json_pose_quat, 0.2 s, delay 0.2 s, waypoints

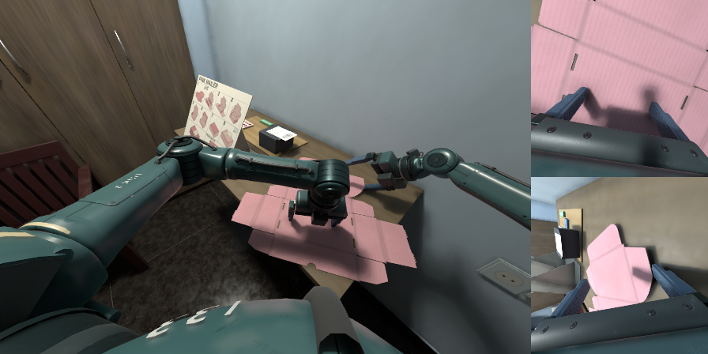R 631 -151 56, 41 64 -66, -2 -71 -70, 110. L 438 -21 17, 26 3 -97, 12 -99 0, 109. Base. Camera 108 23 439, 73 21 -65, 28 -96 0
{"right": {"position": [0.631, -0.151, 0.056], "rotation": [0.370, -0.905, 0.089, -0.189], "gripper": 0.110}, "left": {"position": [0.438, -0.021, 0.017], "rotation": [0.008, -0.989, -0.061, -0.131], "gripper": 0.109}, "base": [0.000, 0.000, 0.000]}

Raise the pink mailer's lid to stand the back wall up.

{"right": {"position": [0.630, -0.154, 0.064], "rotation": [0.505, -0.844, 0.080, -0.160]}, "left": {"position": [0.438, -0.021, 0.006], "rotation": [0.005, -0.991, -0.053, -0.126], "gripper": 0.110}}
